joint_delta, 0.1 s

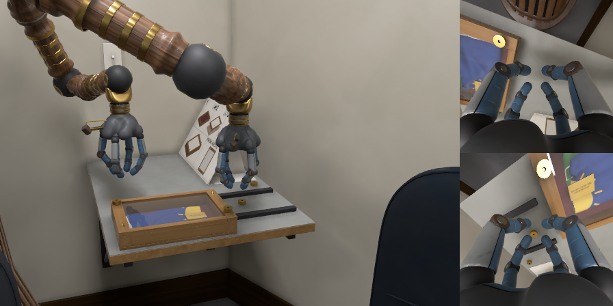R joints 32 62 -100 88 62 -80 -45, 662 -80 106, 0 0 -100, -28 96 0, 38, tips 0 -29 179, 28 0 179, 0 29 179, -28 0 179. L joints 67 42 -126 133 33 -103 48, 349 92 124, 0 0 -100, -89 46 0, 38, tips 0 29 179, 29 0 179, 0 -28 179, -28 0 179. Torso joints 504. Base. Camera 154 -1293 587, 35 89 -29, 93 -37 1

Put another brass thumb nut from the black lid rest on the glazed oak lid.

R464528482469534530279499t500500500i500500500m500500500r500500500 L538501499504501497690501t500500500i499500500m500500500r500500500 T499 B500500500
